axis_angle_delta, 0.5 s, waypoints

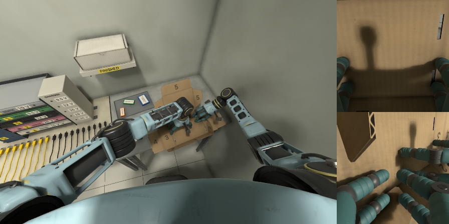R 464 -224 835, -13 69 -72, -13 70 70, 8, tips 19 -12 131, 19 12 131, -19 15 132, -19 -12 131. L 422 -114 815, -1 0 -100, -23 97 0, 109, tips 18 62 132, 19 -63 131, -19 -63 131, -19 62 131. Base. Head -7 57. Camera 119 -9 1480, 54 -6 -84, -12 -99 0

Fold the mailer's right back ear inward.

right position: -2.9 -3.5 4.8; rotation: -0.94 -0.21 0.26 9.1; gripper: 0.8; thumb: 0.0 0.0 0.0; index: 0.0 0.0 0.0; middle: 0.0 -0.3 -0.1; ring: 0.0 0.0 0.0
left position: -0.1 0.2 -1.4; rotation: -0.34 -0.53 -0.78 0.5; gripper: 9.3; thumb: 0.0 -0.2 0.1; index: 0.0 0.5 0.2; middle: 0.0 0.3 0.2; ring: 0.0 -0.5 0.1
base: 0.0 0.0 0.0
